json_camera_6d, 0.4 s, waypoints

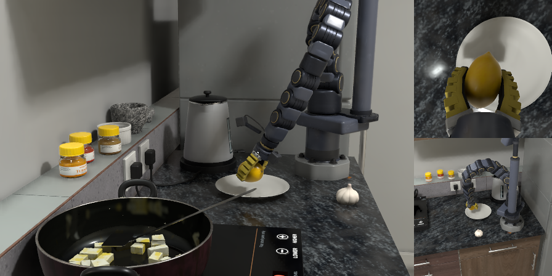R 111 91 1316, -43 78 45, 63 -9 77, 47. Camera 1360, 0 -97 -23
{"arm": {"position": [0.111, 0.091, 1.316], "rotation": [-0.643, -0.617, 0.454, 0.632, -0.093, 0.769], "gripper": 0.047}}

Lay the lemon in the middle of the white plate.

{"arm": {"position": [0.120, 0.108, 1.363], "rotation": [-0.509, -0.647, 0.568, 0.776, -0.059, 0.628], "gripper": 0.038}}
